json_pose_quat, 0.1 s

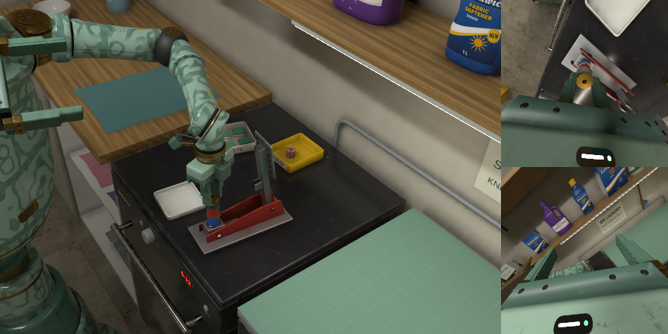R 427 -109 608, 73 68 -8, 62 -70 -37, 110. L 482 216 135, 0 2 -100, 27 96 2, 28. Base. Camera 878 -618 973, -26 73 -63, 94 35 1
{"right": {"position": [0.427, -0.109, 0.608], "rotation": [0.365, -0.721, -0.137, -0.573], "gripper": 0.110}, "left": {"position": [0.482, 0.216, 0.135], "rotation": [0.004, -0.136, -0.991, -0.008], "gripper": 0.028}, "base": [0.000, 0.000, 0.000]}

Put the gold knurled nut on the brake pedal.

{"left": {"position": [0.481, 0.216, 0.132], "rotation": [0.005, -0.278, -0.960, -0.005], "gripper": 0.000}}
